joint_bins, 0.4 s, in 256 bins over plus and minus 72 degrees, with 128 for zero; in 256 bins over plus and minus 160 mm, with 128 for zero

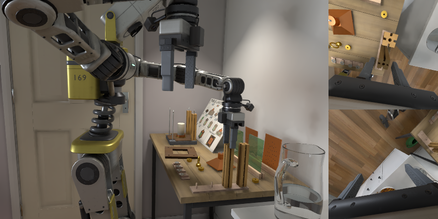R joints 42 113 -24 116 -66 100 -138, 268 -442 1183, 0 0 -100, 44 90 0, 110. L joints 84 -13 -96 49 -91 82 73, 481 -108 958, -1 0 -100, 18 -98 0, 45. Torso joints 486. Base. Camera 232 -939 1199, 1 99 -14, 100 0 2

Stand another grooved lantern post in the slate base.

128 128 128 128 128 128 128 255 122 126 125 123 125 123 126 104 128 128 128 128
